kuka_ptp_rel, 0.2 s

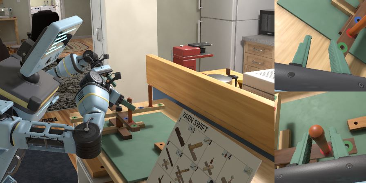R joints 112 7 -65 112 -141 95 62, 523 83 181, 72 35 -61, 44 -90 0, 33. L joints 146 113 -91 116 -60 73 -35, 386 483 165, 58 -49 -65, -64 -77 0, 33. Torso joints 346. Base. Camera 664 -1414 682, -7 96 -28, 100 6 -3

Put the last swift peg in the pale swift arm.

R: PTP_REL {A1 0.50, A2 -0.06, A3 0.61, A4 0.49, A5 0.65, A6 0.85, A7 0.13}
